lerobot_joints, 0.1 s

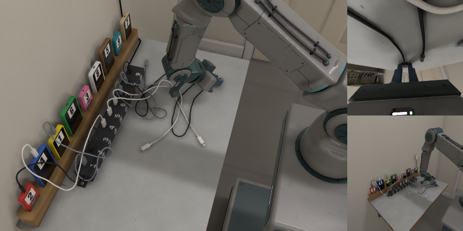R joints 8 52 -10 114 -49 46 -23, 391 -246 16, -43 -56 -71, 79 -61 0, 15. Torso joints 523. Base. Camera 281 528 891, 18 -55 -81, -95 -31 -1
{"j1.pos": 7.7, "j2.pos": 51.6, "j3.pos": -9.8, "j4.pos": 114.3, "j5.pos": -49.2, "j6.pos": 46.3, "j7.pos": -22.9, "grip.pos": 14, "t1.pos": 522.7, "forward.pos": 0.0, "left.pos": 0.0, "turn_left.pos": 0.0}

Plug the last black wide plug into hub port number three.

{"j1.pos": 8.2, "j2.pos": 49.7, "j3.pos": -9.9, "j4.pos": 115.4, "j5.pos": -49.0, "j6.pos": 45.9, "j7.pos": -23.1, "grip.pos": 0, "t1.pos": 522.9, "forward.pos": 0.0, "left.pos": 0.0, "turn_left.pos": 0.0}
